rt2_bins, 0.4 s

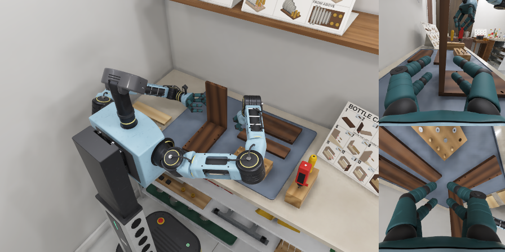R 497 -232 209, 24 30 -92, -79 61 0, 18, tips 19 -17 131, 19 17 131, -19 17 131, -19 -17 131. L 556 82 117, 14 -99 2, -99 -14 2, 40, tips 19 28 131, 19 -28 131, -19 -28 130, -19 28 131. Base. Camera -395 -849 1291, 47 53 -71, 69 -72 -8

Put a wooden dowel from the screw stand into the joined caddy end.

0 128 128 69 141 118 124 215 128 128 128 128 128 128 128 128 128 128 128 128 128 128 128 128 128 128 164 128 128 128 128 128 128 128 128 128 128 128 128 128 128 128
